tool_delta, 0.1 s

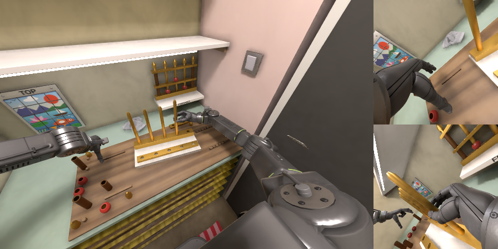R -55 422 507, -79 0 -62, -62 0 79, 11, tips 13 27 103, 20 51 105, 6 51 105, -8 36 47, -18 35 43. L -368 447 321, 0 100 0, 46 0 -89, 81, tips 13 11 103, 20 -89 104, 5 -90 105, -8 -34 56, -18 -33 50. Base. Camera 592, 0 67 74, 100 0 0

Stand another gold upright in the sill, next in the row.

R484501501500500502489t501511496i499495499m500494498r500500500l500500500 Lt500500500m500500500r500500500l500500500 B500500500
